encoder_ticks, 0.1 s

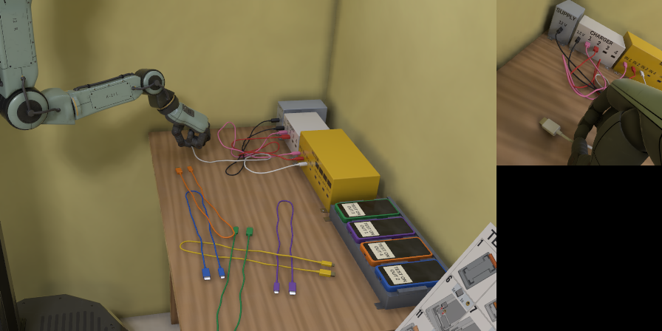R joints -26 -8 103 -16 -61 41, 492 175 27, 0 14 -99, 99 -15 -3, 0, tips 23 48 130, 26 63 132, 8 54 76, -13 51 68. Torso joints 761. Base. Camera 269 -1333 830, 22 84 -49, 97 -23 5
1751,1952,3215,1868,1353,2516,0,23,48,130,26,63,132,8,54,76,-13,51,68,761,0,0,2048

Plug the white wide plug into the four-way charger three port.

1773,1942,3202,1876,1382,2500,1,24,64,120,28,47,121,8,53,76,-13,51,68,761,0,0,2048
